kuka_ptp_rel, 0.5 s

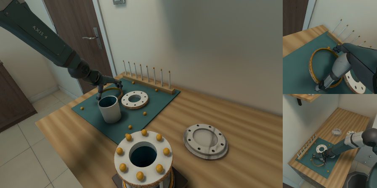R joints -22 44 106 -7 10, 599 243 29, -2 10 -99, 97 25 0, 96, tips 16 -21 118, 21 115 118, 4 115 119. Torso joints 619. Base. Camera 403 -362 425, 44 70 -57, 79 -61 -13

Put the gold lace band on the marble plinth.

PTP_REL {A1 2.28, A2 -11.87, A3 1.57, A4 10.18, A5 -0.09}
SET_index({index_x -0.3, index_y -1.1, index_z 0.7})
